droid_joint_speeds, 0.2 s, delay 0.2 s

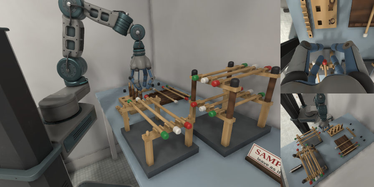R joints -3 81 8 115 0 57 26, 295 -317 189, 0 0 -100, -24 -97 0, 39, tips 0 -29 157, 29 0 158, 0 29 158, -29 0 158. Torso joints 590. Base. Camera -411 -436 431, 91 17 -37, 15 -98 -10

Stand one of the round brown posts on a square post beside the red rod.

[-0.27, -0.13, 0.27, -0.18, -0.02, -0.09, 0.46, 0.75, 0.000, 0.000, 0.000, 0.000, 0.000, 0.000, 0.000, 0.000, 0.000, 0.000, 0.000, 0.000, 0.000, 0.000, 0.000, 0.00]
